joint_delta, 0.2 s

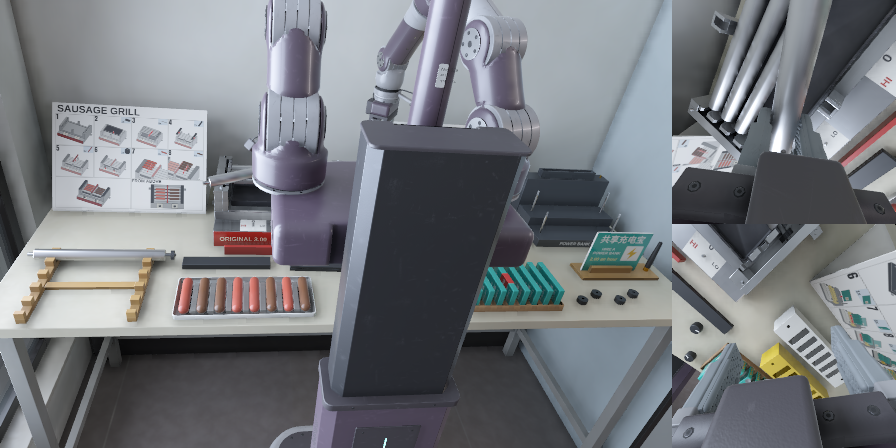R joints -15 32 19 90 0 38 -44, 475 -75 1100, 1 0 -100, 87 -50 1, 94. L joints -1 28 36 108 11 -19 -80, 470 195 1023, 45 5 -89, -83 -34 -44, 27. Torso joints 884. Base. Camera -726 242 1610, 83 -16 -53, -12 -99 10

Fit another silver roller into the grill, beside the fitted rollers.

R500500500500501500499500 L464526489472500491438473 B500500500
